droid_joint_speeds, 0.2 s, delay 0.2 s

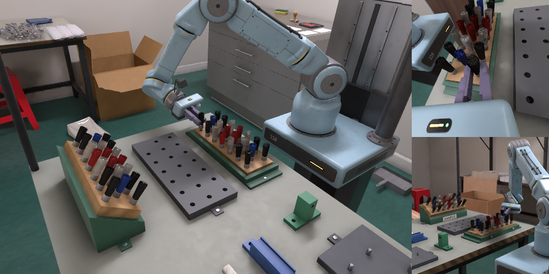R joints 28 53 -11 100 0 121 -32, 439 -136 865, -24 91 -33, 96 26 2, 13. Torso joints 467. Base. Camera 879 525 1307, -49 -69 -53, -83 56 3

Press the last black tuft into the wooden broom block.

[-0.07, 0.10, -0.10, -0.04, 0.04, 0.03, -0.09, 1.00, -0.005, 0.000, 0.000, 0.00]
